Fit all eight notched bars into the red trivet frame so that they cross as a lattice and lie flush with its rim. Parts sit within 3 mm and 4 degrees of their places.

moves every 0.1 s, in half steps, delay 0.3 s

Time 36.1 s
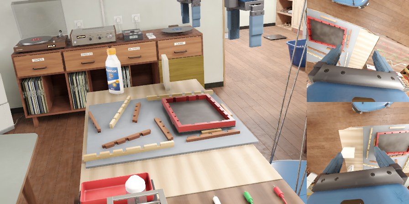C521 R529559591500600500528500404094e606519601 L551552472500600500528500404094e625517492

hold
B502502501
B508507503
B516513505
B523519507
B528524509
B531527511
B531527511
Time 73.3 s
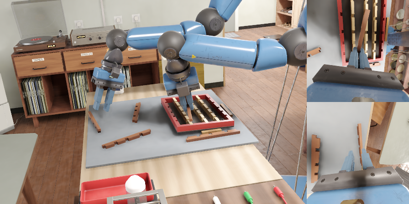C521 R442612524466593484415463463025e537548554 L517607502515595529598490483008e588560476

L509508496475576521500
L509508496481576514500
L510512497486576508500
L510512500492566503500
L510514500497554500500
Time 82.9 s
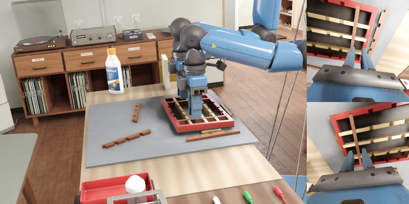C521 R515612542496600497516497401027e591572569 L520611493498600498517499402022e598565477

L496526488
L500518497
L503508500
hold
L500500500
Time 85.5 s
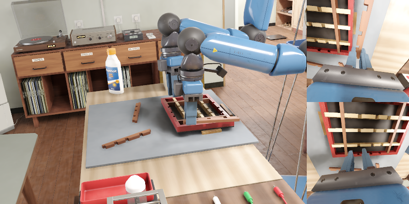C521 R506606529503599483541483410027e577570564 L516608483492600504502504400015e598565473

R456476431479458475500 L482496533496560538500
R464478442481464477500 L484496532493556538500
R473482457486474481500 L484496529492552536500
R479486465488478481500 L483496528489548536500
R485488474491484484500 L483496530485550541500
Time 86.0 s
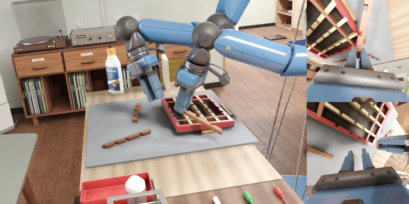C521 R491598505537588471570453446027e541550549 L509603494463591519437491423015e609569473

R494492485496492491500 L481494534481556549500
R499498496498496497500 L480494537475558553500
L480492540470556557500
L481494539465554553500
L483496535461550544500
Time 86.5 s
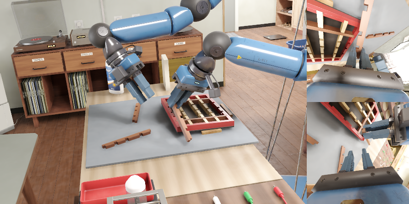C521 R486595497553579471570439462027e528535544 L503602502442575531419452466015e616570472

L487498530464540532500
L490498520471528521500
L497500512480516513500
L499498506
L500498503498502501500
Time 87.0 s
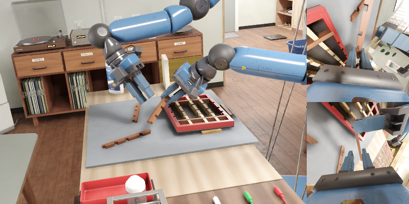C521 R486595497553579471570439462027e528535544 L499601511431561538440422517015e618571473

hold
hold
hold
R503504498
R506510495
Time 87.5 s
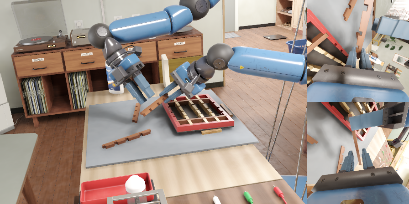C521 R486595497553579471570439462027e528535544 L498601513430561538447420529015e617570473

R511520492
R516526491
R515522494502500499500
R509514496502500499473
hold
hold
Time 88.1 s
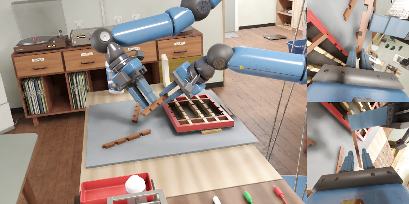C521 R489600496553579471570439462027e530537543 L498601513430561538447420529015e617570473

hold
hold
L502500499
L502500499500500500515
hold
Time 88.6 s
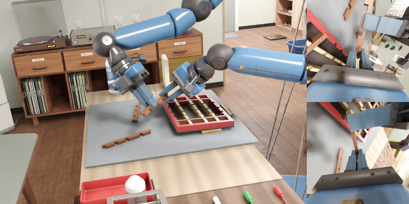C521 R490601495554579471569439462008e530537543 L498601513430561538447420529015e617570473

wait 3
L500498500
L502498499
L510492490498498497500
L521488477497498492500
R503500500501500502500 L529486459496494485500
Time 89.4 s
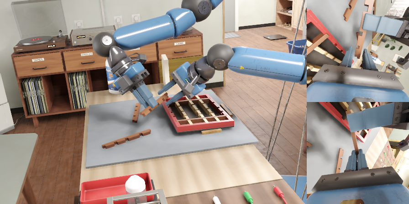C521 R490601495554579471570439462008e530537543 L498601513430561538447420529030e617571473

R506502501502502503500 L534488442495490479500
R514504505509510506500 L533492433491486474500
R526508511519518508500 L530498433489484471500
R539514516524528512500 L527502435489484471500
R548518521529536516500 L524500438490484473497
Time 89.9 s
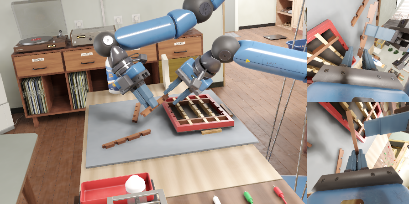C521 R490602495552581472570441460008e534541544 L505598502436570532435429528030e620571471

R555518524530540517500 L525500437488484474500
R556518525531544522500 L527500433487482472500
R556518525528548524500 L527500433487482472500
R556518525525550527500 L524498435487482475500
R555522524522548526500 L521498447487486480500
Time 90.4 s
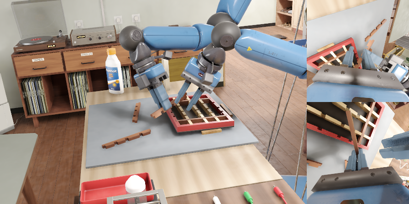C521 R501606500534592480561462430008e552557548 L512598486452586517417449523027e617571471

R552524523518544524500 L515498464490490487500
R539518519513536520500 L508500481494494492500
R526510511508524514500 L502500493
R512506506505512506500 L499500498
hold
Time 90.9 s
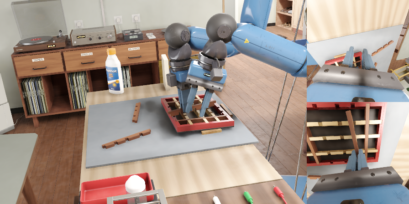C521 R518612508501600494524494403008e581570559 L519598470470595501406470514027e612569470

R500500500
hold
hold
R501502502
R498506504
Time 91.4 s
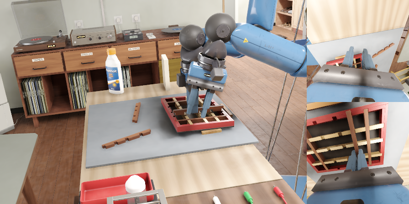C521 R520613509496600497516498401008e583570560 L519598470471596500405471514027e611569470

R497510502497500500500
R497510500
R500510500
R500510500
R500508497
R500504493
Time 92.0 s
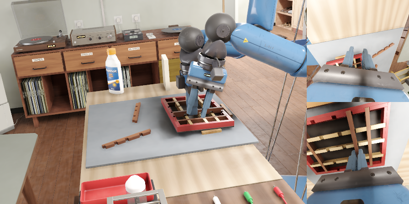C521 R519615510497600496516497401008e583570561 L519598470471596500405471514027e611569470

R501504494
R500504500
R500506503
R500508500
R500506500
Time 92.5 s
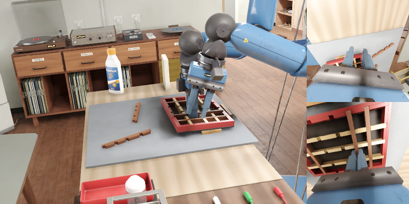C521 R520617509496600496516497401008e584570561 L519598470471596500405471514027e611569470

hold
hold
R500502500500500500517
hold
hold
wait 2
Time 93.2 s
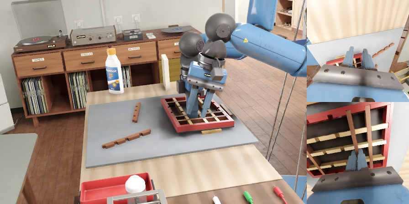C521 R519618509496600496516497401008e584570561 L519598470470596500405471514027e611569470

R500498500
R500494500
R501484502
R500472500
R494466499
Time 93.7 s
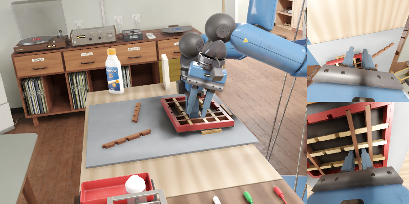C521 R519619509496600496516497401025e584571561 L519598470471596500405471514027e611569470

R484470495502496499508
R463484487503488500500
R440498480504482499500
R419506471503476498500
R407508465503472498500
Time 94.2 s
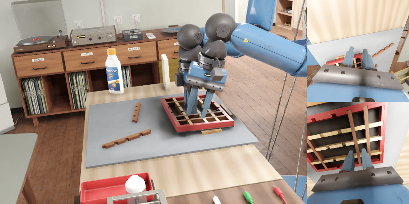C521 R517611508497600496519497402026e579569557 L519598470470596500405471514027e611569470

R402510465503472498500
R406512468502474499500
R423514473500478500500
R443514480500482500500
R466508488500490500500
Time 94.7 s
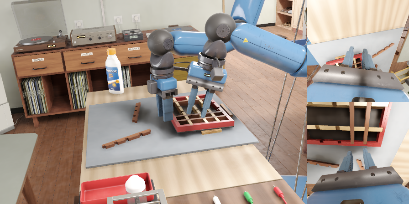C521 R493614499500600499542500409033e557558544 L519598470470596500405471514027e611569470

R485502494501496502500
hold
hold
hold
hold
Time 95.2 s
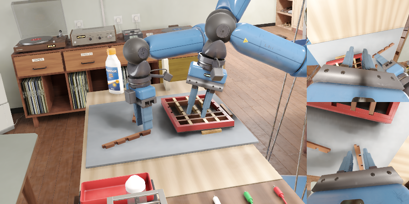C521 R482616495500600500552500414033e548552539 L519598470471596500405471514027e611569470

R500506500
R500512500
R498522501
R498528501
R500522500
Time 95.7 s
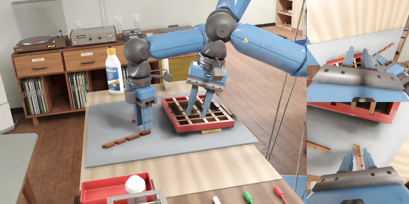C521 R482617495500600500552500414033e549552539 L519598470471596500405471514027e611569470

R500512500500500500467
hold
hold
hold
hold
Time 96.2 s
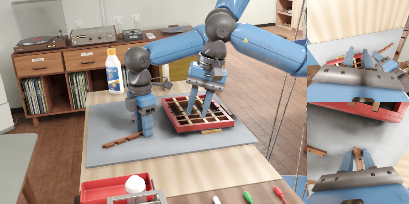C521 R482622495500600500552500414033e548551539 L519598470471596500405471514027e611569470

hold
R501500502500498500500
R502492503496492501500 L498498504504496499500
R505482504492484503500 L493494510510490497500
R506474508486466511500 L483490520519478496500
